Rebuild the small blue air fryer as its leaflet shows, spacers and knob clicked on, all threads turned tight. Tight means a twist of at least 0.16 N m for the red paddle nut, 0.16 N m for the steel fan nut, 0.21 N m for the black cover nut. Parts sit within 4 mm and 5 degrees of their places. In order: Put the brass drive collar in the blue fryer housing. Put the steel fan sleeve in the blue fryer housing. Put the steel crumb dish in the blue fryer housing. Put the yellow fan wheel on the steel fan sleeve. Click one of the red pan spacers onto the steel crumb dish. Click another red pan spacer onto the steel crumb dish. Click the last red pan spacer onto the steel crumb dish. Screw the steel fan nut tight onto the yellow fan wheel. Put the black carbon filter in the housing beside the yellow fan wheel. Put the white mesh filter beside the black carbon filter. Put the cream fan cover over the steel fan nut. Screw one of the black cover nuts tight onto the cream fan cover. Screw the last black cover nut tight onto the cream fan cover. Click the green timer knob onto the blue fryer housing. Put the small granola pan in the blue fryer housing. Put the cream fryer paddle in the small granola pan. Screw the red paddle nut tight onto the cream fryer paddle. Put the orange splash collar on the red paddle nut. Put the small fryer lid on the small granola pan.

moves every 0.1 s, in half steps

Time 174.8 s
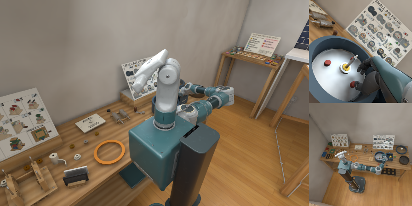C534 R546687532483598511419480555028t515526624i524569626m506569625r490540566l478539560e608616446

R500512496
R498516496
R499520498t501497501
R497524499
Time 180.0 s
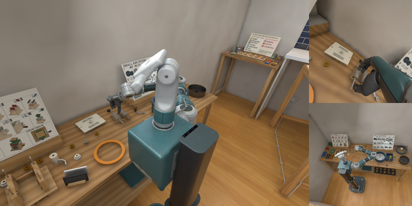C534 R447660460496600504432494573043t515518625i524576626m506576626r490540566l478539560e544617476

R412500432498508496500
R412498432497508499500e382498481
R412498432497506499500e385494471
R412498432499506498500
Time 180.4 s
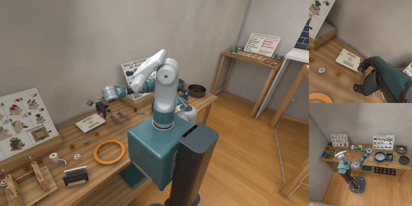C534 R428660446498600503436496577043t515518625i524576626m506576626r490540566l478539560e518617472

R412502432499506498500
R412510432497504499500
R417524434497504499500e412510447
R428546445497504499500e425518448
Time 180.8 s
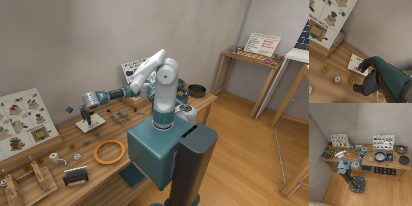C534 R410663433500600501439499579043t515518625i524576626m506576626r490540566l478539560e496618462

R443568456498504501500
R465590473498504501500
R487598488500504500500
R498594496e497548488
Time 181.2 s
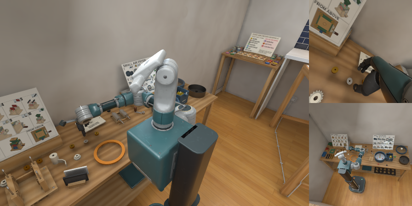C534 R404682428501600500441500581043t515518625i524576626m506576626r490540566l478539560e488627454

R502580499e504538494
R501558497e502526495
R501542497
R499520498
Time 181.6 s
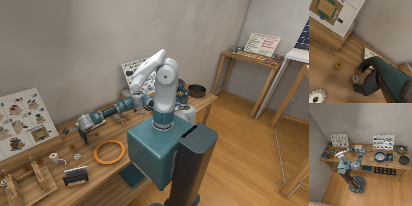C534 R404694428500600501441500581043t515518625i524576626m506576626r490540566l478539560e488633453

hold
R501500497
hold
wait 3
R502498499
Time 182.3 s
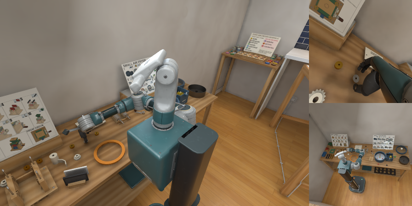C534 R404694428500600501441500581043t515518625i524576626m506576626r490540566l478539560e488634453

hold
hold
hold
R502516499
R504534500498502501500
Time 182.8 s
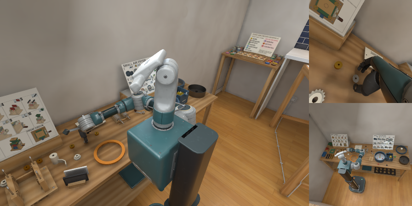C534 R404695428500600501441500581043t515518625i524576626m506576626r490540566l478539560e489635453

R504538500
R502528499
R501516497
hold
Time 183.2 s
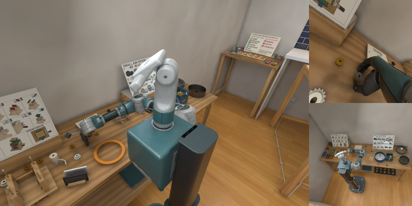C534 R405702429500600500442500582043t515518625i524576626m506576626r490540566l478539560e489638452

hold
hold
Rt500508500i500494500m500495500
hold
Rt500508500i500493500m500495500
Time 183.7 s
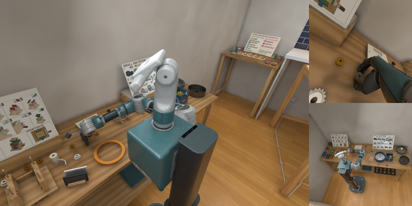C534 R405702429500600500442500582032t515524625i524571626m506572626r490540566l478539560e489638452

Rt500507500i500493500m500494500
Rt500506500i500493500m500495500
Rt500506500i500493500m500494500
Rt500501499i499498499m500494499
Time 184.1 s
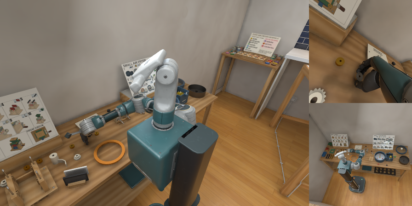C534 R405702429500600500442500582022t515529625i525565626m506566626r490540566l478539560e489638452

Rt500504499i499496499m500498499
Rt501510497i499495498m500498498r500500499l500500499
Rt501516496i499493498m500497498r500500497l501500497
R499488498t501513497i499494499
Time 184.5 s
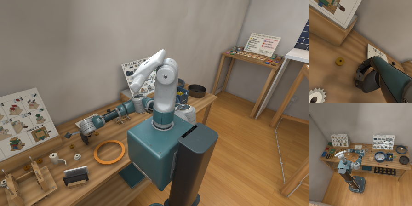C534 R405702429500600500442500582020t514530625i524564626m506566625r490540564l479539558e489638452

R499470498t501511497r500500497l501501497
R499446498m500495499r500500497l501501497
R501422497i499493498e496456510
R501402497t502511497r500500497l500500498e496446512
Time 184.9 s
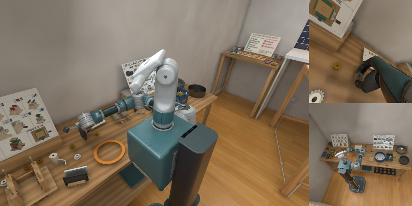C534 R405689429500600500442500582020t514530625i524564626m507566625r490540561l479540555e489633454

R501392497r500500497l500500498e495444509
R510392504t502512497l500500498e506444515
R524396516r500501498l500501498
R546416533
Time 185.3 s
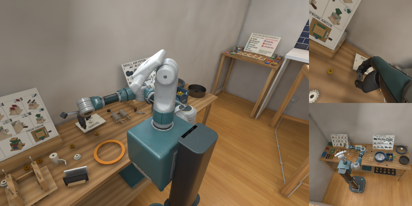C534 R408667431499600500442500582020t515530625i524564626m507566625r490541558l479540552e491621457

R566442551t502513497m499494498r499501499l500501499
R580466565t502514496i498492498r499501499l500501499
R586482569e595490552
R588494568r500501499l500501499e598492544
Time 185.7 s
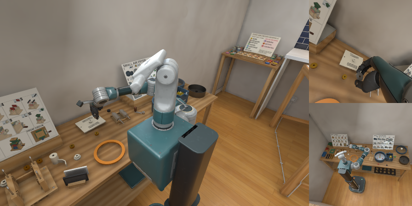C534 R425661445499600500442500582020t515530625i524564626m506566625r490542557l478541551e507618468

R587498566i499492497r500501499e605498540
R585500567e605504531
R585500567e609504525
R586496569e613498517
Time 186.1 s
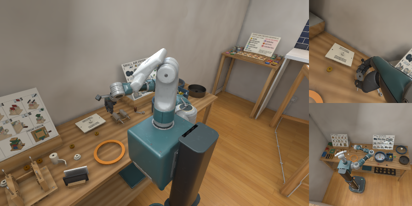C534 R443661460499600500442500582020t515530625i524564625m506566625r490542556l478542551e530618475

R588500568e616502509
R586498569499500498500e610498501
R585500567e612500494
R585498567e609498486
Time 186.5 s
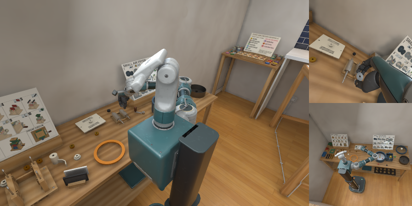C534 R461661474500600499442501581020t515530625i524564625m506566625r490542556l478542551e554618476

R586498569e610494479
R588500568
R588498568
R586498569
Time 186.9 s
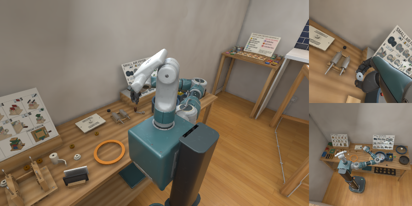C534 R480661489500600499442501581020t515530625i524564625m506566625r490542556l478542551e575617470

R586498569502500499500
R585498567
R587498566
R588498568
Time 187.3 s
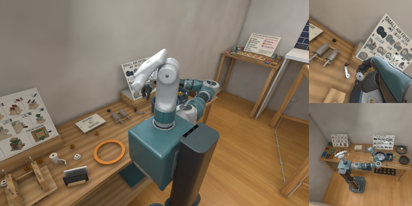C534 R498661504501600499442501581020t515530625i524564625m506566625r490542556l478542551e591616462

R588498568t500514496r500501500
R586498569
R585498567
R585498567
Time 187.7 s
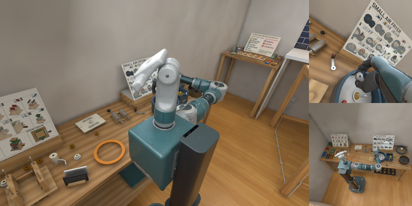C534 R516661519501600499442501581019t514531625i524563625m506566625r490543556l478542551e599614455

R588498568
R588498568
R587498566
R585498567
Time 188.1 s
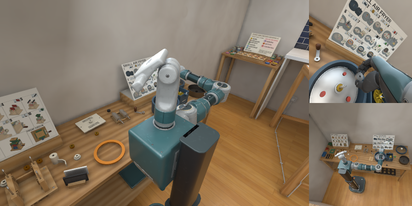C534 R535661534500600499442501581019t514531625i524563625m506566625r490543556l478542551e603613452

R585498567501500497500
R585498567
R587500566t503514496m500493497
R587502566
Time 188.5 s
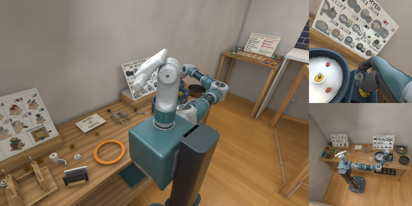C534 R553661549501600499442502581019t514530625i524563625m506566625r490543556l478542551e601614454

R585506565
R575516558
R562528546
R542536528
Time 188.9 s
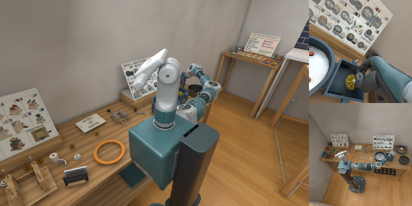C534 R568666561501600499441502581019t515530625i524564625m506565625r490543556l478542551e592616461

R520536511
R507526501
R501512497
Re492496507
